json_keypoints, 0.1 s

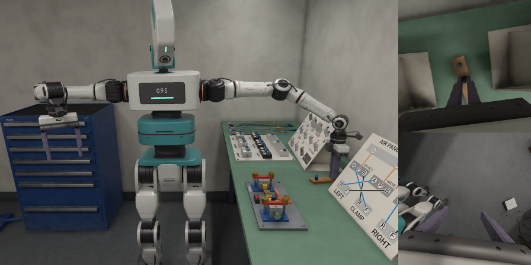R 345 -369 209, 0 0 -100, 44 -90 0, 100. L 168 787 30, 0 0 -100, 100 -1 0, 13. Base. Camera 1342 191 602, -96 -2 -29, -2 100 -2
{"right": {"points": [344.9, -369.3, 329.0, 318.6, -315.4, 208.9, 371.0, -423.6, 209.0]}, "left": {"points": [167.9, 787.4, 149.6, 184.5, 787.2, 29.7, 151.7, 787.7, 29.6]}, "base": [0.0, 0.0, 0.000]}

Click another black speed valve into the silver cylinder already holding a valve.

{"left": {"points": [167.9, 787.3, 159.6, 178.1, 787.3, 39.6, 158.1, 787.6, 39.6]}, "base": [-0.2, 0.0, 0.000]}
